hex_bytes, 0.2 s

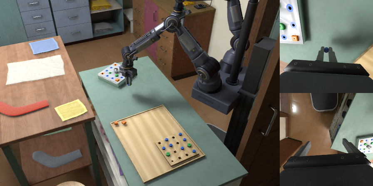R 254 849 1734, 0 100 0, -67 0 -74, 110. L -78 1066 1396, 1 100 0, 79 -1 -62, 15. Base. Camera 1157, 0 64 77, 100 1 0

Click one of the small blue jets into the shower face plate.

8008008008008008000009305E48008118027C9FFF800800800
